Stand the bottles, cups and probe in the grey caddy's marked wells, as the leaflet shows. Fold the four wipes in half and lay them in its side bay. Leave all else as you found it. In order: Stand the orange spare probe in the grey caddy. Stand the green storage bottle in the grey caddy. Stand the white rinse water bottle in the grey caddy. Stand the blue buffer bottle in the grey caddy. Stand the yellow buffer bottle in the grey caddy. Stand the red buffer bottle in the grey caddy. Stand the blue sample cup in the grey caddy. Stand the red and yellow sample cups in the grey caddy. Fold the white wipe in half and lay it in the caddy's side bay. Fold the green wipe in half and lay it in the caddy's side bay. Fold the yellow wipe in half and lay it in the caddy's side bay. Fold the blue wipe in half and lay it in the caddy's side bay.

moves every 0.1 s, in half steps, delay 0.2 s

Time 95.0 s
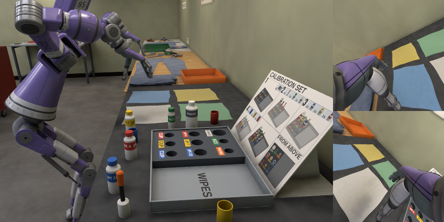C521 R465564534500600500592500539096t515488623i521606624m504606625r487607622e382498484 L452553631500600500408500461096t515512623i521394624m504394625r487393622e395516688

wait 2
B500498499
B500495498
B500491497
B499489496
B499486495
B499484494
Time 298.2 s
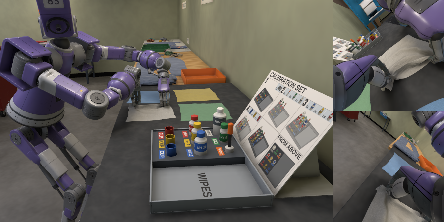C521 R453614579500600500496500600000t514550622i518562624m503559624r487558622e427582490 L492614581500600500496500600000t517448621i520435624m503443625r487443622e440554653

Re506486495
R500500500 L500502500
Re505492496
hold
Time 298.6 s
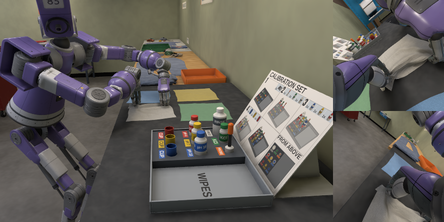C521 R453614581500600500496500600000t514550622i518562624m503559624r487559622e428579490 L492614582500600500496500600000t517448621i520435624m503443625r487443622e439554653

hold
hold
R500500500t507533478 Lt504470480
Rt505521488i502485495m501496498r500503500 Lt502482489i501515495m501506496r500497500
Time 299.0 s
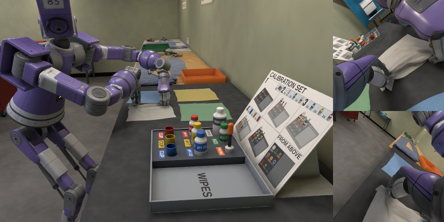C521 R452614581500600500496500600000t514550622i518562624m503559624r487559622e429578490 L492615582500600500496500600000t517448621i520435624m503443625r487443622e439554653

Rt502495499i503497499m501504500r500508500 Lt499508500i501504499m501495499r500491500
Rt501476502i503506501m501510501r500510500 Lt498526503i501496501m501488500r501490500
Rt500473502i502508501m500510501r500509500 Lt497529503i500494501m500487500r500490500
Rt500477502i501509501 Lt498524503
Rt500491500i500504500 Lt500509500m500497500r500497500
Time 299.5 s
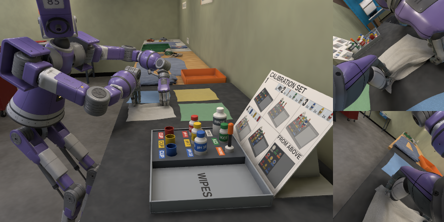C521 R452614581500600500496500600004t515544622i520562624m504563624r487566622e429578490 L492615582500600500496500600003t516456622i521437624m504439625r487435622e439554653

Rt500499500 Lt500501500
hold
hold
R500494500t500497500i500503500m500503500r500503500 L500494500t500503500i500497500m500497500r500497500
R500488500t500491500i500509500m500509500r500509500 L500488500t500509500i500491500m500491500r500491500
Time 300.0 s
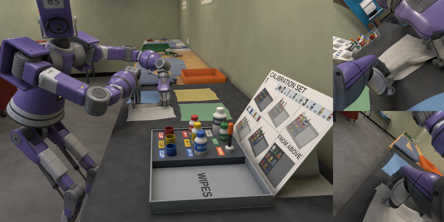C521 R452614581500600500496500600032t515524624i521570625m504570625r487571622e429578490 L492615582500600500496500600032t515477624i521430625m504430625r488430622e439554653

R500482500t500486500i500514500m500514500r500513500 L501484502t500514500i500486500m500486500r500487500
R500480500t500483500i500516500m500517500r500515500 L500482500t500517500i500483500m500483500r500485500
R500478500t500482500i500517500m500517500r500518500 L500478500t500518500i500483500m500483500r500482500
R500478497t500485500i500514500m500514500r500515500 L502478499t500515500i500486500m500485500r500484500
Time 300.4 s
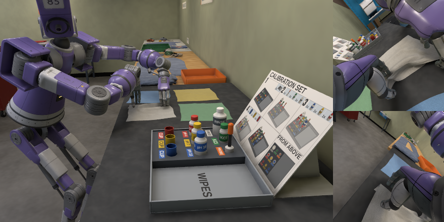C521 R453612581500600500496500600053t515513624i521582625m504581625r487581622e429577490 L492612583500600500496500600053t515487624i521419625m504419625r488419622e439554654

R503480490t500490500m500509500 L502480496
R507482485 L501484492
R506484481 L502484486i500499500
R506486478 L504484482
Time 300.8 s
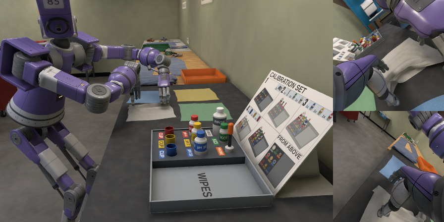C521 R453608580500600500496500600086t515496624i521598625m504597625r487598622e430575489 L492609582500600500496500600086t515504624i521402625m504402625r487402622e439553654

R508488477 L506486481
R509488478 L506486481
R509488478 L506486481e513494488
R509488478 L505486479e513494488
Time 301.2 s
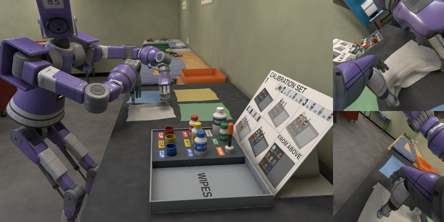C521 R454605575500600500496500600089t515495624i521598625m504599625r487598622e430574486 L493605579500600500496500600088t515505624i521401625m504401625r487401622e441553652

R508488477 L505486479e513496488
R506490478 L503490480e513500488
R508488477 L506486481e512498489
R507488480 L504488482
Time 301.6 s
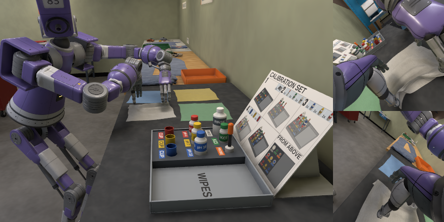C521 R456602571500600500496500600089t515495624i521598625m504599625r487598622e430572483 L494602574500600500496500600088t515505624i521401625m504401625r487401622e443552650

R507490482 L504488485
R505492486 L503492488
L502496493
R502498496
